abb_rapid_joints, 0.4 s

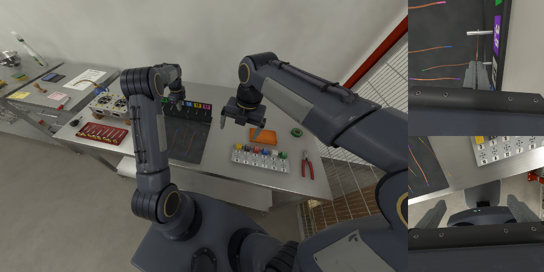R joints -54 29 -11 81 -9 84 46, 374 49 1160, 0 0 -100, 0 -100 0, 110. L joints 10 40 -18 65 -7 69 72, 547 430 987, 0 0 -100, 100 6 0, 1. Torso joints 541. Camera 40 33 1546, 54 25 -80, 42 -91 0
T_ROB_R: MoveAbsJ [-54.3,29.4,-10.8,81.0,-9.0,84.3,46.2], vmax, fine, tool0;
T_ROB_R: g_MoveTo 110.0;
T_ROB_L: MoveAbsJ [9.5,39.6,-18.5,65.2,-7.2,68.6,72.4], vmax, fine, tool0;
T_ROB_L: g_MoveTo 0.9;
Set_torso [541.0];

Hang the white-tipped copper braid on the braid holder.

T_ROB_L: MoveAbsJ [9.5,39.8,-18.4,64.8,-7.1,68.9,72.5], vmax, fine, tool0;
T_ROB_L: g_MoveTo 8.9;
